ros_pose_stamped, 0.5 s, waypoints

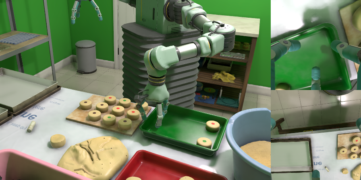R 449 -55 333, 0 0 -100, 0 100 0, 142, tips 0 -82 147, 71 41 147, -71 41 147. L 430 553 77, 0 0 -100, 66 -75 0, 61, tips 0 38 147, 33 -19 146, -33 -19 146. Base. Camera 963 1281 649, -47 -76 -45, -86 52 2
right_pose: {position: {x: 0.4492, y: -0.0554, z: 0.3333}, orientation: {x: -0.001, y: -1.000, z: 0.000, w: 0.001}}
right_gripper: {position: 0.1421}
right_thumb: {thumb_x: 0.0000, thumb_y: -0.0818, thumb_z: 0.1467}
right_index: {index_x: 0.0707, index_y: 0.0408, index_z: 0.1467}
right_middle: {middle_x: -0.0707, middle_y: 0.0408, middle_z: 0.1467}
left_pose: {position: {x: 0.4303, y: 0.5530, z: 0.0771}, orientation: {x: -0.935, y: -0.353, z: 0.000, w: 0.000}}
left_gripper: {position: 0.0606}
left_thumb: {thumb_x: 0.0000, thumb_y: 0.0382, thumb_z: 0.1469}
left_index: {index_x: 0.0334, index_y: -0.0192, index_z: 0.1461}
left_middle: {middle_x: -0.0332, middle_y: -0.0189, middle_z: 0.1461}
base: {forward: 0.0000, left: 0.0000, turn_left: 0.000}

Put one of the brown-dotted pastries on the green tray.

right_pose: {position: {x: 0.4494, y: -0.0555, z: 0.3333}, orientation: {x: -0.001, y: -1.000, z: 0.000, w: 0.002}}
left_pose: {position: {x: 0.5596, y: 0.3794, z: 0.0769}, orientation: {x: -0.954, y: -0.300, z: -0.001, w: -0.003}}
left_thumb: {thumb_x: 0.0000, thumb_y: 0.0382, thumb_z: 0.1470}
left_index: {index_x: 0.0334, index_y: -0.0193, index_z: 0.1461}
left_middle: {middle_x: -0.0332, middle_y: -0.0190, middle_z: 0.1461}
base: {forward: -0.0001, left: -0.0001, turn_left: 0.000}
